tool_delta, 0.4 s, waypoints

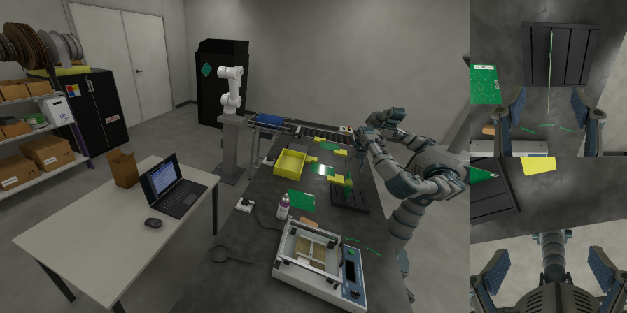R 906 529 1050, 0 100 0, 53 0 85, 96. L 704 601 921, 6 100 -3, 94 -6 -33, 60. Base. Camera 1706, 3 52 86, 100 -5 0

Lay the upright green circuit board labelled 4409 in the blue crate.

R500500500500500500500 L501502581500500500459
